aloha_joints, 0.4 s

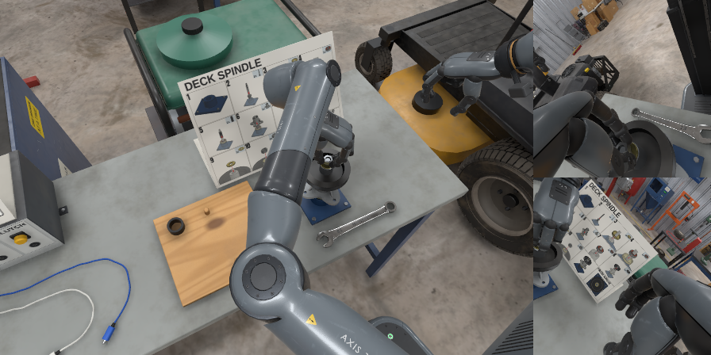R joints 31 107 -20 122 -87 57 -152, 480 -248 285, 1 0 -100, 98 18 1, 44, tips 17 17 123, 26 77 125, 6 77 125, -13 40 67. L joints 77 33 -59 74 115 -91 -76, 555 -11 188, 1 1 -100, 69 72 2, 10, tips 17 -32 123, 24 -57 124, 6 -60 124, -13 -42 57. Torso joints 728. Base. Camera 280 351 822, 43 -30 -85, -59 -81 -1
[1.349, 0.570, -1.034, 1.300, 2.014, -1.580, -1.333, 0.11, 0.017, -0.032, 0.123, 0.024, -0.057, 0.124, 0.006, -0.060, 0.124, -0.013, -0.042, 0.057, 0.545, 1.859, -0.343, 2.122, -1.518, 0.993, -2.646, 0.45, 0.017, 0.017, 0.123, 0.026, 0.077, 0.125, 0.006, 0.077, 0.125, -0.013, 0.040, 0.067, 0.728, 0.000, 0.000, 0.000]

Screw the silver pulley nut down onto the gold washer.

[1.555, 0.305, -1.221, 0.911, 2.062, -1.966, -2.072, 0.00, 0.017, -0.045, 0.119, 0.024, -0.051, 0.121, 0.006, -0.053, 0.121, -0.013, -0.043, 0.056, 0.545, 1.858, -0.344, 2.125, -1.521, 0.993, -2.643, 0.45, 0.017, 0.017, 0.123, 0.026, 0.076, 0.125, 0.006, 0.077, 0.125, -0.013, 0.040, 0.066, 0.729, 0.000, 0.000, 0.000]
